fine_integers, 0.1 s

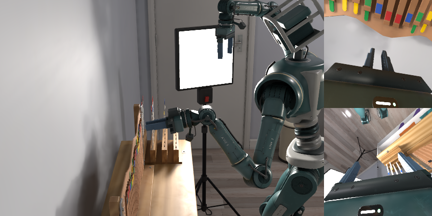R 352 -6 427, 0 0 -100, 0 100 0, 110. L 412 578 282, 87 47 -17, -47 88 0, 21. Base. Camera -302 1728 849, 47 -81 -35, -87 -49 -3
35234,-560,42681,19,31406,17,11000,41239,57792,28154,-4324,17062,3585,2070,0,0,0

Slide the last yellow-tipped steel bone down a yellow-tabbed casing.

35247,-578,42707,19,31410,29,11000,43583,53482,30654,-4304,17064,3570,2069,6,2,0
